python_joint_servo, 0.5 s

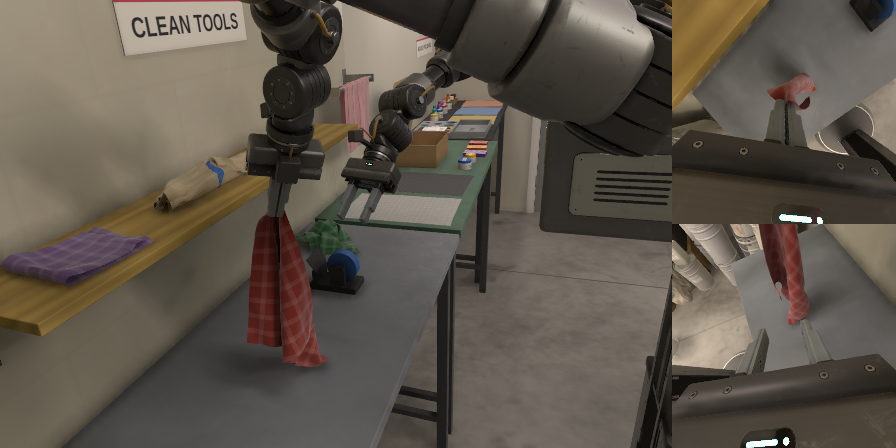R joints 84 47 -109 118 -21 -2 -107, 480 -100 270, 17 76 -63, 98 -20 1, 43. L joints 118 17 -119 117 -56 -6 -47, 531 104 358, 36 -12 -93, -77 -60 -22, 2. Torso joints 941. Base. Camera 128 759 637, 38 -84 -38, -92 -38 -8
right.servo_j([1.472, 0.826, -1.899, 2.062, -0.366, -0.039, -1.873])
right.gripper.move(0.043)
left.servo_j([2.062, 0.295, -2.072, 2.042, -0.985, -0.111, -0.815])
left.gripper.move(0.002)
torso.move(0.941)
base.move(0.000, 0.000, 0.000)

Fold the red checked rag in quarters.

right.servo_j([1.132, 0.903, -1.890, 2.134, 0.102, -0.249, -2.123])
left.servo_j([2.159, 0.136, -2.099, 1.959, -1.118, 0.053, -0.722])
left.gripper.move(0.000)
